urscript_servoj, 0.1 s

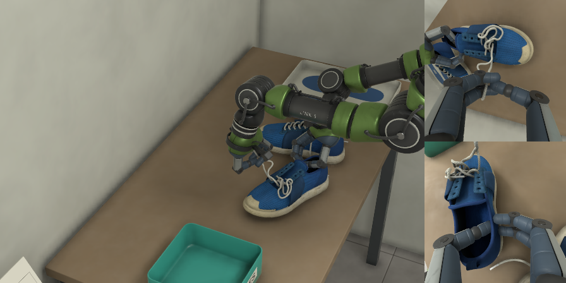R joints -11 8 57 56 -81 12, 486 20 57, 37 55 -75, 83 -56 0, 1, tips 0 -10 128, 12 6 129, -12 11 130. L joints -3 13 77 -10 -78 -110, 556 157 138, -7 -45 -89, 42 79 -44, 0, tips 0 1 127, 12 -1 129, -12 0 129. Torso joints 822. Base. Camera 23 1438 1213, 37 -72 -59, -89 -45 -1
servoj([-0.2006, 0.1450, 1.0007, 0.9740, -1.4108, 0.2176]) # right
rq_move(254) # right
set_thumb([0.000, -0.010, 0.128]) # right
set_index([0.012, 0.006, 0.129]) # right
set_middle([-0.012, 0.011, 0.130]) # right
servoj([-0.0450, 0.2230, 1.3453, -0.1802, -1.3608, -1.9113]) # left
rq_move(255) # left
set_thumb([0.000, 0.001, 0.127]) # left
set_index([0.012, -0.001, 0.129]) # left
set_middle([-0.012, 0.000, 0.129]) # left
set_torso([0.822])
set_base([0.000, 0.000, 0.0000])

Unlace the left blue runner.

servoj([-0.1938, 0.1466, 0.9700, 0.9747, -1.3973, 0.1762]) # right
rq_move(255) # right
set_thumb([0.000, 0.008, 0.116]) # right
set_index([0.012, -0.004, 0.123]) # right
set_middle([-0.012, -0.003, 0.122]) # right
servoj([-0.0245, 0.2173, 1.4450, -0.1727, -1.4524, -1.9504]) # left
set_thumb([0.000, -0.012, 0.117]) # left
set_index([0.012, 0.011, 0.121]) # left
set_middle([-0.012, 0.011, 0.122]) # left
set_base([0.000, 0.000, 0.0003])
